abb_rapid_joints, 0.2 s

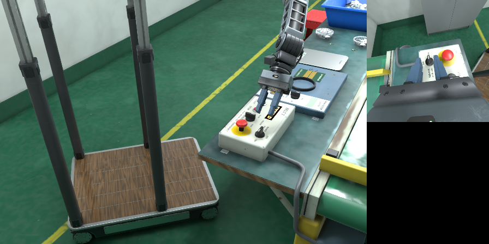R joints 24 81 108 92 76 28 33, 405 -626 887, -52 -53 -67, -71 70 0, 30. Torso joints 348. Camera -13 -1523 1514, 14 81 -56, 98 -20 -4
MoveAbsJ [23.8,80.8,107.9,92.4,75.7,28.2,32.5], vmax, fine, tool0;
g_MoveTo 30.4;
Set_torso [348.0];

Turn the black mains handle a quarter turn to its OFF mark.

MoveAbsJ [26.1,78.9,108.8,89.6,77.0,26.8,32.8], vmax, fine, tool0;
